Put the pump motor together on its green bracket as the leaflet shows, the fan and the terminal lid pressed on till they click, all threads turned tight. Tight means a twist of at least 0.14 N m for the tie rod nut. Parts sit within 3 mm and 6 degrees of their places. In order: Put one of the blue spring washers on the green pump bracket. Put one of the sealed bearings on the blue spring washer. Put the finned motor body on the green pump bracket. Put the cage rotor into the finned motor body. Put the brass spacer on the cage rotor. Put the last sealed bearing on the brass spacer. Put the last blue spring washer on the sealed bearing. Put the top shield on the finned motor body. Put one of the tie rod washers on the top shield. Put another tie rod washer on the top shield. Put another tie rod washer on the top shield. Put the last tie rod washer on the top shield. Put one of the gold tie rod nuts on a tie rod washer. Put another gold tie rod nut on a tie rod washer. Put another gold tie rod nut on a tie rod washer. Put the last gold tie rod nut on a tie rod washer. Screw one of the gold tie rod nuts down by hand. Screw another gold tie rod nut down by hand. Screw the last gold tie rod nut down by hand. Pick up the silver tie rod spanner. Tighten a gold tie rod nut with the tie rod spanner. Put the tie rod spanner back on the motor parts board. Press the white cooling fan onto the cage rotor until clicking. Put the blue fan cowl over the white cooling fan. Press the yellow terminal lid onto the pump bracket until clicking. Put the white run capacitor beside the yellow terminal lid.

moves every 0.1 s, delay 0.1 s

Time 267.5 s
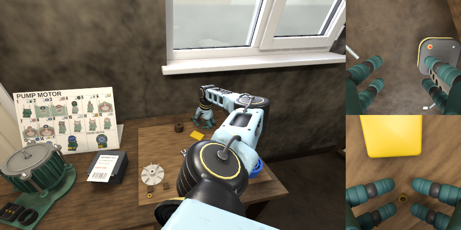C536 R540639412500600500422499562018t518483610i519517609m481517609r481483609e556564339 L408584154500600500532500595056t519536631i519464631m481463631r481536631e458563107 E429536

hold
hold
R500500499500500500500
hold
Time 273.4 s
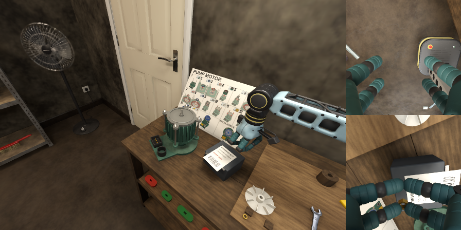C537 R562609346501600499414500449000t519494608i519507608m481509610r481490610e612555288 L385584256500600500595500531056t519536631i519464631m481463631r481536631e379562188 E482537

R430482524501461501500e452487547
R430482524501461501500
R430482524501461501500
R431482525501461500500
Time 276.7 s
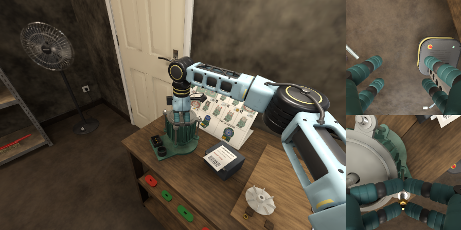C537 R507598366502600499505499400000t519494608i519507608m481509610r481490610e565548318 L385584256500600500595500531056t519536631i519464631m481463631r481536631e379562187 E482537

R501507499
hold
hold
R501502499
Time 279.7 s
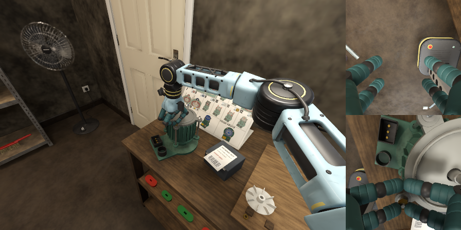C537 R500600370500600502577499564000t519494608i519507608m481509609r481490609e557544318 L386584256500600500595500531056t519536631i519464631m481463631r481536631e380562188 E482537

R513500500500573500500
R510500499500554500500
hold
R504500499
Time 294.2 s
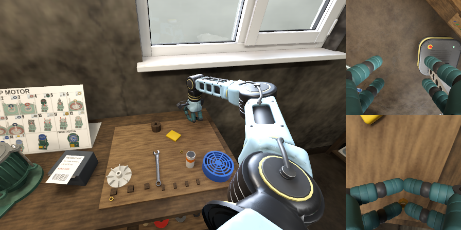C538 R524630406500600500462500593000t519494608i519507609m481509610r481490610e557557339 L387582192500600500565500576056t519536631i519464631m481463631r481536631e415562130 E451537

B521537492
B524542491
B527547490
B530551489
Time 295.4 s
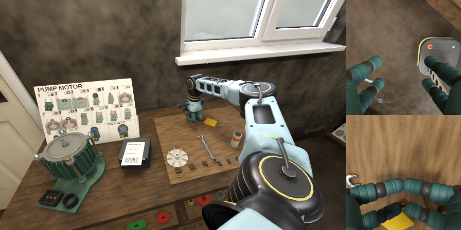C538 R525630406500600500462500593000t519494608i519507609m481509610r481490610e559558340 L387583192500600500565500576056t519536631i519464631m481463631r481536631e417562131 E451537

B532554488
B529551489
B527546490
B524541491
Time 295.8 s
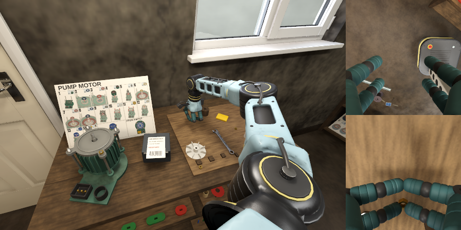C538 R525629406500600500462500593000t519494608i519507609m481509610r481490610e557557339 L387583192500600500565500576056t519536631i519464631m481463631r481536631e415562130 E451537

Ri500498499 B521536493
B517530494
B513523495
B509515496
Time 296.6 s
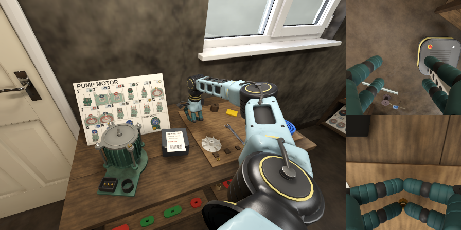C538 R525629406500600500462500593000t519494608i519507609m481509610r481490610e560557340 L388583192500600500565500576056t519536631i519464631m481463631r481536631e418562131 E451537

hold
hold
R495496497500494500500
R489493494500488500500
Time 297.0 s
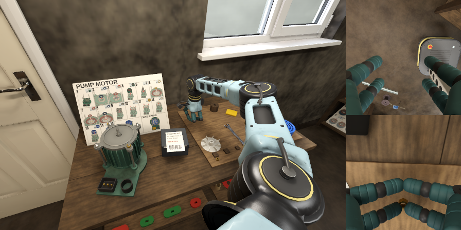C538 R525630406500600500462500593000t519494608i519507609m481509610r481490610e559558340 L387583192500600500565500576056t519536631i519464631m481463631r481536631e417562130 E451537

R481489490500479500500
R474486486500471500500
R467483483500464500500
R462480481500459500500
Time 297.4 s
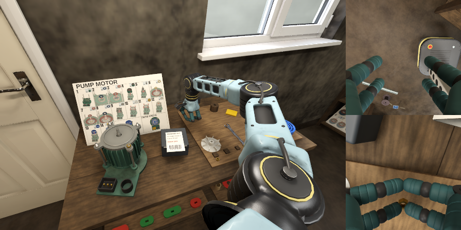C538 R520627404500600500446500584000t519494608i519507609m481509610r481490610e559557340 L387583192500600500565500576056t519536631i519464631m481463631r481536631e417562130 E451537

R459479480500457500500
R458478480500455500500
R458478479500455500500i500499499
R458478479499455500500e484492504
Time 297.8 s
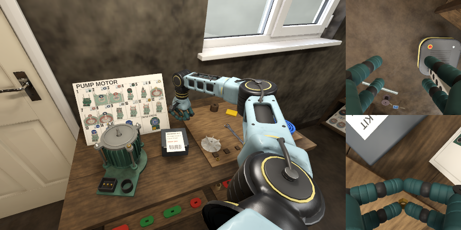C538 R507621398500600500414500551000t519494608i519507609m481509610r481490610e557556341 L387583192500600500565500576056t519536631i519464631m481463631r481536631e417562131 E451537

R458478479499455500500e481491505
R458478479499455500500e479489505
R458478480500455500500
R459478479500454500500
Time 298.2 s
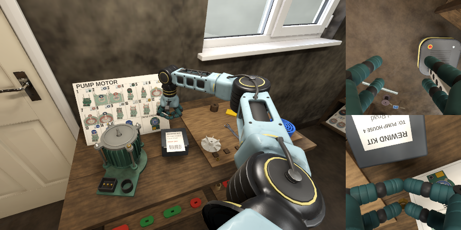C538 R494614392500600500400500503000t519494608i519507608m481509610r481490610e552553342 L387583192500600500565500576056t519536631i519464631m481463631r481536631e418562131 E451537

R459479479500454500500
R459479479500455500500
R458479480500455500500
R458480480500455501500i500498499
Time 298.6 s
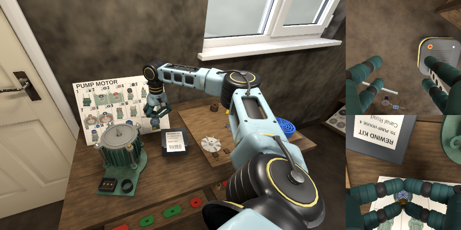C538 R482608386501600500408501460000t519494608i519507608m481509610r481490610e545551343 L387583192500600500565500576056t519536631i519464631m481463631r481536631e418562131 E451537

R458482480499455501500
R458484479499455501500e467491500
R459485479500454500500
R459487479500454500500
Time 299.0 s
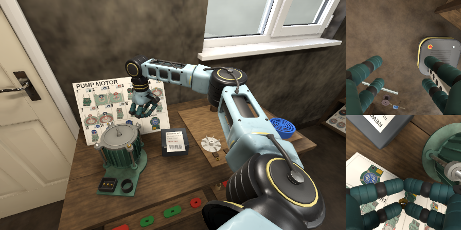C538 R467601379500600500444500417000t519494608i519507608m481509610r481490610e535549344 L387583192500600500565500576056t519536631i519464631m481463631r481536631e418562131 E451537

R459488479500454500500
R458490480500455501500
R460490481500457501500
R462491481500459501500
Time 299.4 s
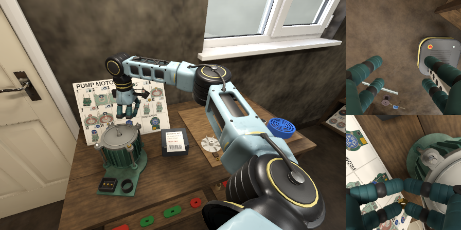C538 R454598373501600500491500400000t519494608i519507608m481509610r481490610e524547343 L387583192500600500565500576056t519536631i519464631m481463631r481536631e418562131 E451537

R468492483500464500500
R474494486501471500500e476496491
R484496491501481501500e483496495
hold
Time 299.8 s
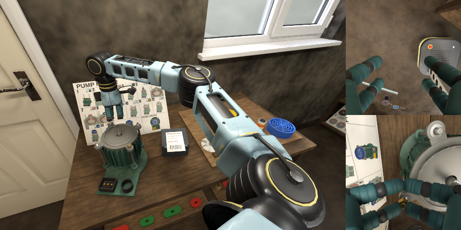C538 R443595367501600500532499405000t519494608i519507608m481509610r481490610e514546340 L388583192500600500565500576056t519536631i519464631m481463631r481536631e418562131 E451537

hold
hold
R501500500500500500500
hold
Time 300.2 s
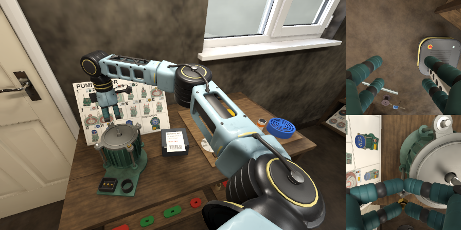C538 R440595366500600500540500408000t519494608i519507608m481509610r481490610e512545340 L388583192500600500565500576056t519536631i519464631m481463631r481536631e418562130 E451537

hold
R501502500499500500500
R501505500498501501500
R501507500
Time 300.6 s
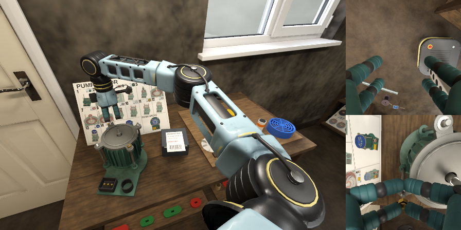C538 R440595366500600500540500408000t519494608i519507608m481509610r481490610e512545340 L388583192500600500565500576056t519536631i519464631m481463631r481536631e418562131 E451537

R502508500
R502508499499500500500
R502508499
R501508499
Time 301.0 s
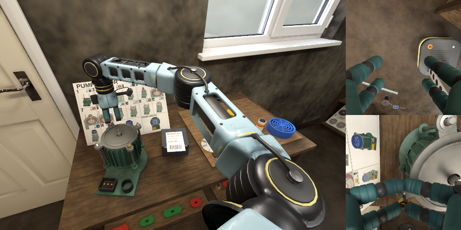C538 R440597366500600498539499408000t519494608i519507608m481509610r481490610e512547340 L388583192500600500565500576056t519536631i519464631m481463631r481536631e418562130 E451537

R501507500
R501505500
hold
hold
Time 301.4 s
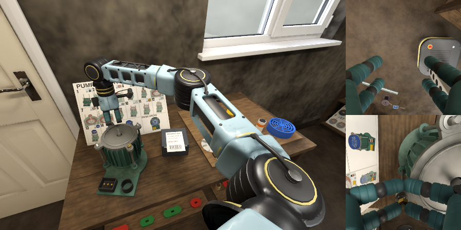C538 R440600366500600498539498408000t519494608i519507608m481509610r481490610e512548340 L387583192500600500565500576056t519536631i519464631m481463631r481536631e418562131 E451537

hold
R502502496500524500500
R502502492500547500500i500499499e506497501
R501501489500566500500
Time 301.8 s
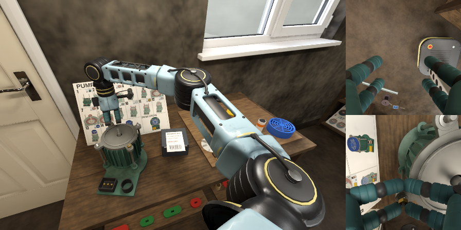C538 R440600366499600498535498406000t519494608i519507608m481509610r481490610e512548340 L387583192500600500565500576056t519536631i519464631m481463631r481536631e418562131 E451537

R499501488500573500500
R496501489500576500500
R494501490500577500500e497495498
R492501491499578500500
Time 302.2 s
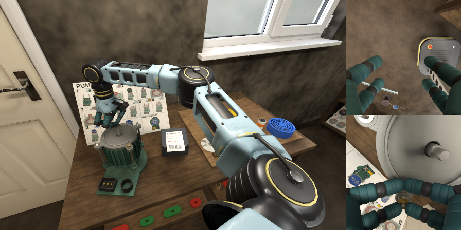C538 R440599363498600500462499407000t519494608i519507608m481509610r481490610e514547341 L387583192500600500565500576056t519536631i519464631m481463631r481536631e417562131 E451537

R491501493499578500500
R490501496499578501500i500498499
R489501498500578501500e487496495
R489501501500578501500
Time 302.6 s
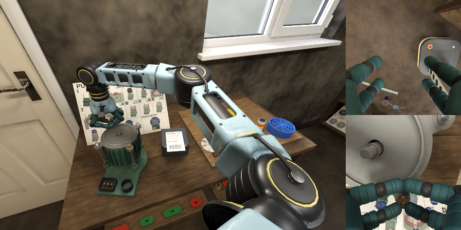C538 R437600360498600501403498477000t519494608i519507608m481509610r481490610e512545340 L387583192500600500565500576056t519536631i519464631m481463631r481536631e418562131 E451537

R489501503500578500500
R490501506500577500500
R492501508500577501500e481499493
R494501510500577501500e485498492
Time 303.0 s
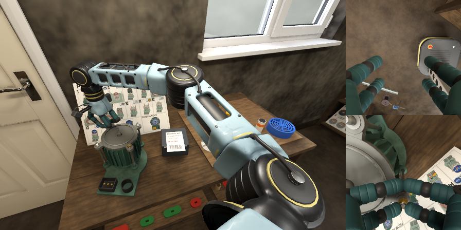C538 R433600361500600502419499558000t519494608i519507608m481509610r481490610e507545338 L387583192500600500565500576056t519536631i519464631m481463631r481536631e418562131 E451537

R496501511500577501500
R498501512501578501500
R501501512501578501500
R504500512501578500500
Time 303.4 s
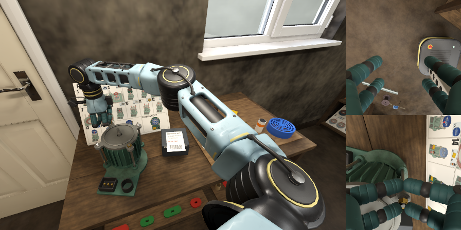C538 R432600364502600502490498599000t519494608i519507608m481509610r481490610e503544335 L388583192500600500565500576056t519536631i519464631m481463631r481536631e418562131 E451537

R506500512500577500500e494500496
R508500510500577500500e498499498
R510500508501577501500e503497502
R512500506501577500500e507497503
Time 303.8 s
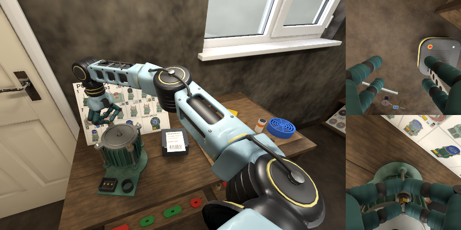C538 R433600368503600500568498573000t519494608i519507608m481509610r481490610e501545334 L388583192500600500565500576056t519536631i519464631m481463631r481536631e418562131 E451537

R512500504501573500500
R510500502500554500500
R507500501500531500500
hold
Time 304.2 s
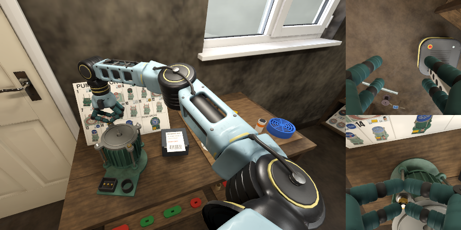C538 R436600369502600499600498509000t519494608i519507608m481509610r481490610e504544336 L388583192500600500565500576056t519536631i519464631m481463631r481536631e418562131 E451537

hold
hold
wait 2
Rt500497500i500502500m500499498r500501498
Rt500492501i500507501m500504499r500497499
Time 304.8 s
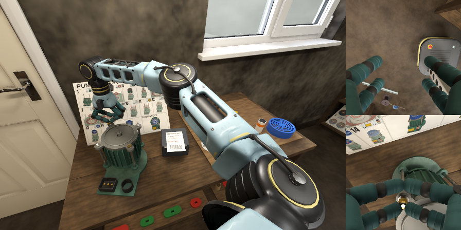C538 R436600369502600499600498503000t519494608i519507608m481509610r481490610e504544336 L388583192500600500565500576056t519536631i519464631m481463631r481536631e418562131 E451537

Rt500490501i500510501m500507499r500493499
Rt500492501m500507500
Ri500505500m500505500
Rt500499500
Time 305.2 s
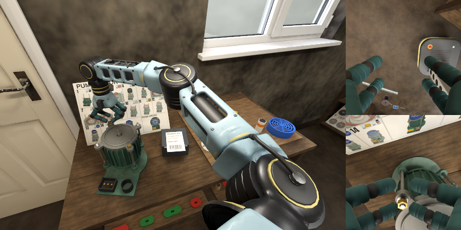C538 R436600369502600499600498503017t519483609i519516609m481515609r481484609e504544336 L388583192500600500565500576056t519536631i519464631m481463631r481536631e418562130 E451537

hold
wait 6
R505493500
R509487501
R522486503
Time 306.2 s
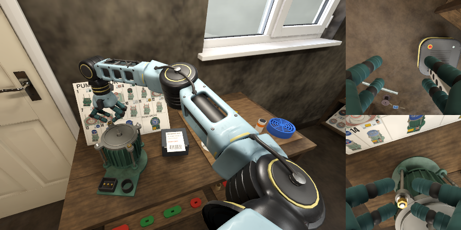C538 R437599369502600499600498503018t519483609i519517609m481517609r481483609e505544336 L388583192500600500565500576056t519536631i519464631m481463631r481536631e418562130 E451537

R535490506
R549497509
R558502511e557497514
R564507512e559500512
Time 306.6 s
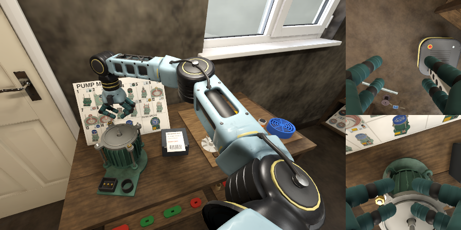C538 R447596371502600499600498503018t519483609i519517609m481517609r481483609e514541340 L388583192500600500565500576056t519536631i519464631m481463631r481536631e418562131 E451537

R565508512e558502508
R561509511
R554509509
R537506506
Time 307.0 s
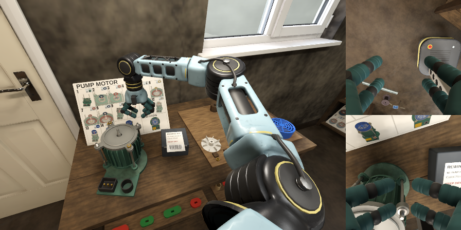C538 R467599375501600499600499503018t519483609i519517609m481517609r481483609e533542343 L387583192500600500565500576056t519536631i519464631m481463631r481536631e418562130 E451537

R521503503
hold
hold
hold
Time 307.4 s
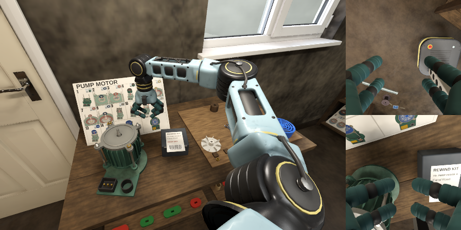C538 R474600377502600499600498503018t519483609i519517609m481517609r481483609e541543343 L387583192500600500565500576056t519536631i519464631m481463631r481536631e418562130 E451537

hold
B500499500
B501491500
B502476499
B503462499
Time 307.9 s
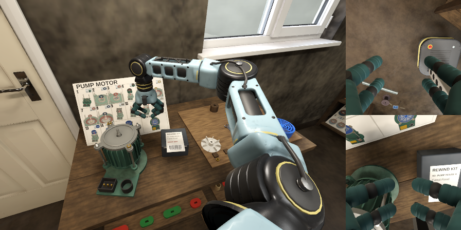C537 R474600377502600499600498503018t519483609i519517609m481517609r481483609e542544344 L388584192500600500565499576056t519536631i519464631m481463631r481536631e418562131 E451537

B504456499
R504502503 B504459499
B503470499
B501487499
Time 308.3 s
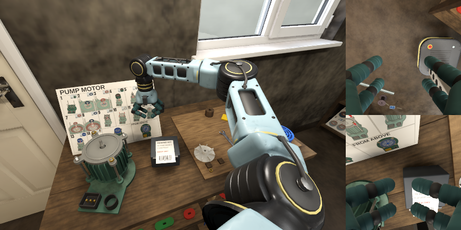C538 R474601376502600498600498503018t519483609i519517609m481517609r481483609e540543341 L387582192500600500565501576056t519536631i519464631m481463631r481536631e417562129 E451537

hold
hold
hold
hold
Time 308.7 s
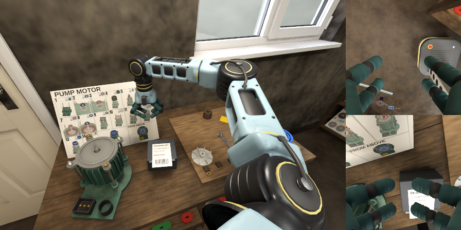C537 R474600377502600499600498503018t519483609i519517609m481517609r481483609e542543344 L387584192500600501564499576056t519536631i519464631m481463631r481536631e418562131 E451537

hold
hold
hold
hold
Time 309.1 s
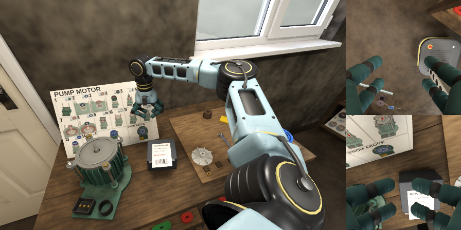C538 R474600377502600498600498503018t519483609i519517609m481517609r481483609e541543342 L387583192500600500565500576056t519536631i519464631m481463631r481536631e417562130 E451537

hold
hold
R514503502500497500500
R528506505500494500500
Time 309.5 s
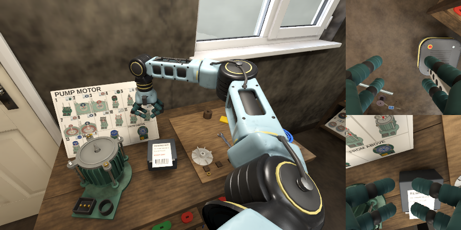C538 R474600377502600499600498503018t519483609i519517609m481517609r481483609e541543343 L387583192500600500565500576056t519536631i519464631m481463631r481536631e418562130 E451537

R546511508500491500500
R558514511500488501500
R565516512500486501500
R567516512500485500500
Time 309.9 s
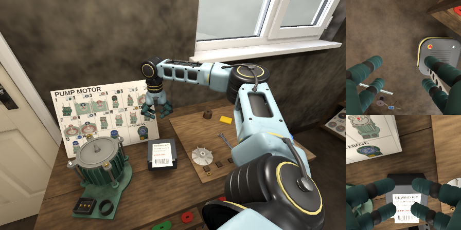C538 R485603379502600499599498511018t519483609i519517609m481517609r481483609e551547342 L387583192500600500565500576056t519536631i519464631m481463631r481536631e418562130 E451537

R568516512500485500500
R568517512500486500500
R568517512500486500500
R568517512500486500500
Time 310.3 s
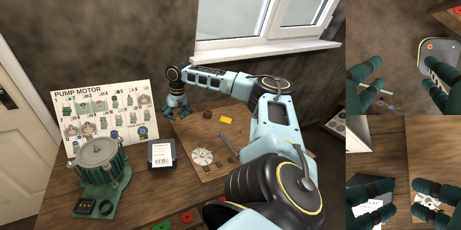C538 R504608383501600499597499526018t519483609i519517609m481517609r481483609e566553337 L387583192500600500565500576056t519536631i519464631m481463631r481536631e418562130 E451537

R569516512501485500500
R569516512501485499500
R569517512501485499500e524515479
R568517512500486499500e520514481
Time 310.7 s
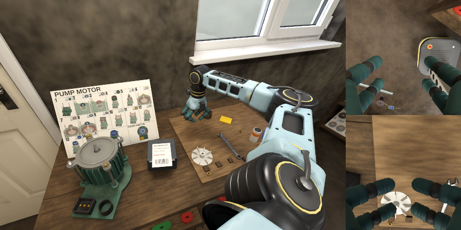C538 R528614388500600500590500543018t519483609i519517609m481517609r481483609e577558329 L387583192500600500565500576056t519536631i519464631m481463631r481536631e417562131 E451537

R568517512500486500500e517513483
R568517512500486500500e514510485
R568517512500485500500e511507487
R568516512501485500500e508506491
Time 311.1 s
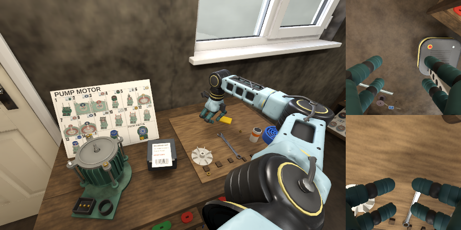C538 R549619392500600499583500556018t519483609i519517609m481517609r481483609e583562324 L387583192500600500565500576056t519536631i519464631m481463631r481536631e417562131 E451537

R568516512501485500500e504505496
R568516512501486499500
R564515511501486499500
R557513510501488499500
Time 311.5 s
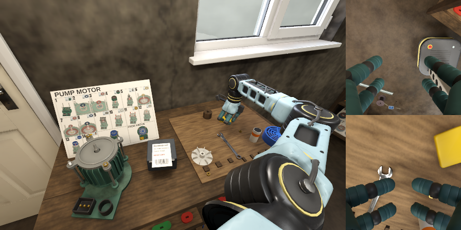C538 R571625396499600499572501569018t519483609i519517609m481517609r481483609e585564322 L387583192500600500565500576056t519536631i519464631m481463631r481536631e417562131 E451537

R539508507501491499500
R522504504
R508501502
hold
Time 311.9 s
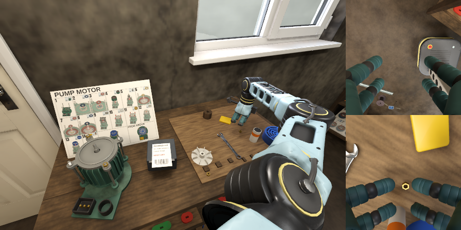C538 R585629399499600500564501577018t519483609i519517609m481517609r481483609e583563323 L387583192500600500565500576056t519536631i519464631m481463631r481536631e417562130 E451537

hold
hold
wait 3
R499498499
hold
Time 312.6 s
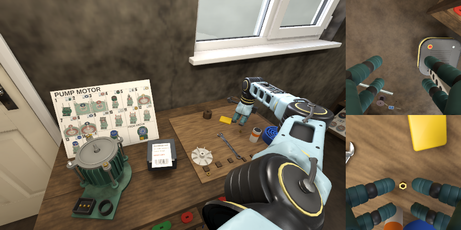C538 R586629399500600500564500577018t519483609i519517609m481517609r481483609e583563324 L387583192500600500565500576056t519536631i519464631m481463631r481536631e417562131 E451537

hold
hold
R500510499
R500521498
R500530498500499500500
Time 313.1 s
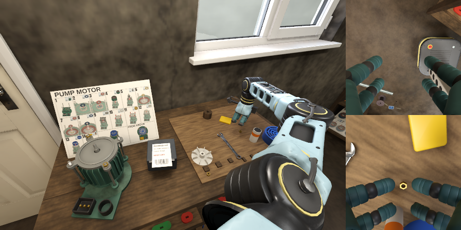C538 R585629399500600500564500577018t519483609i519517609m481517609r481483609e583563324 L387583192500600500565500576056t519536631i519464631m481463631r481536631e417562131 E451537

R500532498
R501527499
R501519499
R501510499
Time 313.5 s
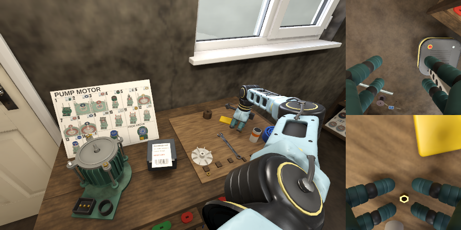C538 R585639399500600500563500578018t519483609i519517609m481517609r481483609e581563326 L387583192500600500565500576056t519536631i519464631m481463631r481536631e417562130 E451537

hold
hold
hold
hold
Rt500505500i500495500m500495500r500505500
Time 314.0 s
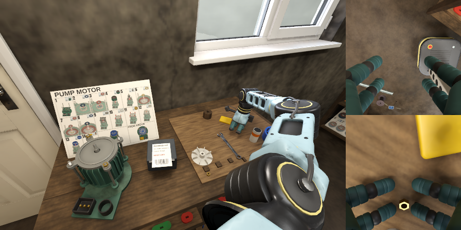C538 R585642399500600500563500578018t519483609i519517609m481517609r481483609e580563326 L387583192500600500565500576056t519536631i519464631m481463631r481536631e417562131 E451537

hold
Rt500505500i500495500m500495500r500505500
Rt500505500i500495500m500495500r500505500
Rt500505500i500495500m500495500r500505500
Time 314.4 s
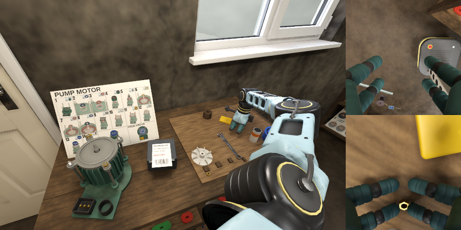C538 R585642399500600500563500578008t519488609i519512609m481512609r481488609e580563326 L387583192500600500565500576056t519536631i519464631m481463631r481536631e417562131 E451537

Rt500505500i500495500m500495500r500505500
Rt500505500i500495500m500501500r500499500
Rt500501499i500499499m500499499r500501499
Rt500501498i500498497m500496497r500504497
Rt500502498i500497498m500495498r500504498
